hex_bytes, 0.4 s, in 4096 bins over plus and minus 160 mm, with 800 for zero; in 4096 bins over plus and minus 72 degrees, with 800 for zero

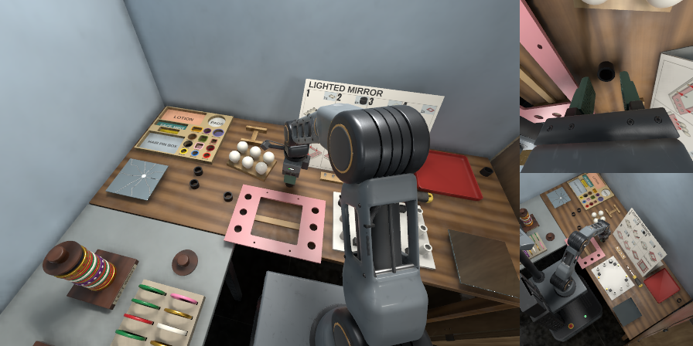R 107 627 477, 0 100 -1, 28 1 96, 42. Base. Head 11 52. Camera 1463, 0 79 61, 100 0 0

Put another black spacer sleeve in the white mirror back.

8048049638008008008E4800800800800800
